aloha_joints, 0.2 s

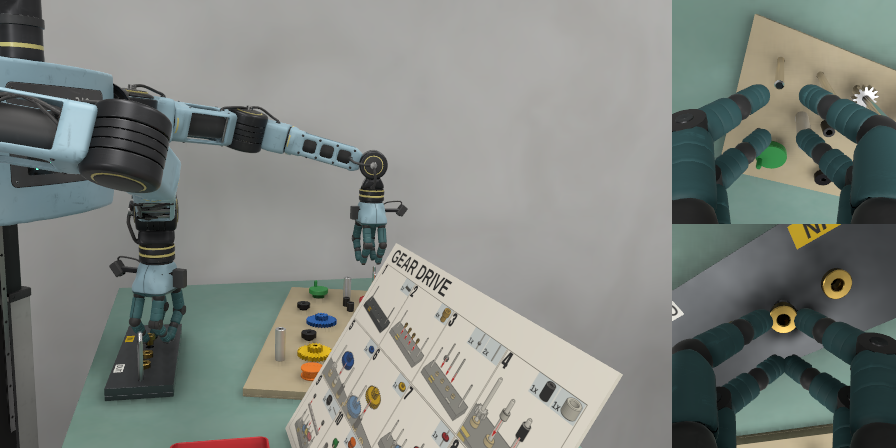R joints 85 -15 -116 104 -102 67 -148, 204 116 48, 0 1 -100, -1 100 1, 13, tips 18 -15 130, 19 15 131, -19 6 128, -19 -6 128. L joints 84 68 -100 55 -83 76 -72, 482 576 113, -1 0 -100, 52 -86 0, 19, tips 19 18 131, 19 -17 131, -19 -17 131, -19 17 131. Torso joints 736. Base. Camera 740 -724 424, -25 95 -17, 97 26 3
[1.466, 1.180, -1.741, 0.961, -1.449, 1.332, -1.260, 0.17, 0.019, 0.018, 0.131, 0.019, -0.017, 0.131, -0.019, -0.017, 0.131, -0.019, 0.017, 0.131, 1.479, -0.260, -2.016, 1.808, -1.773, 1.175, -2.589, 0.12, 0.018, -0.015, 0.130, 0.019, 0.015, 0.131, -0.019, 0.006, 0.128, -0.019, -0.006, 0.128, 0.736, 0.000, 0.000, 0.000]

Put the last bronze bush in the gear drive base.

[1.466, 1.180, -1.741, 0.961, -1.450, 1.332, -1.259, 0.17, 0.019, 0.017, 0.130, 0.019, -0.018, 0.131, -0.019, -0.018, 0.131, -0.019, 0.018, 0.131, 1.471, -0.260, -2.028, 1.801, -1.784, 1.163, -2.590, 0.00, 0.018, -0.007, 0.127, 0.019, -0.001, 0.124, -0.019, 0.000, 0.124, -0.019, 0.000, 0.124, 0.736, 0.000, 0.000, 0.000]
